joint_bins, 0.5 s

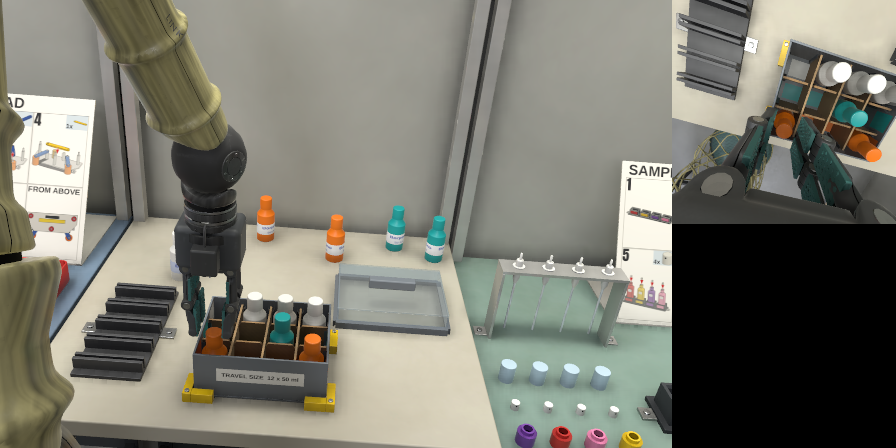R joints 152 -1 -31 132 33 -27 -36, 498 -435 120, 1 0 -100, -38 -93 0, 30. Torso joints 592. Camera -192 -316 639, 81 -34 -47, -35 -93 7

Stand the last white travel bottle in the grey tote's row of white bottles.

108 115 131 81 129 93 150 97 128
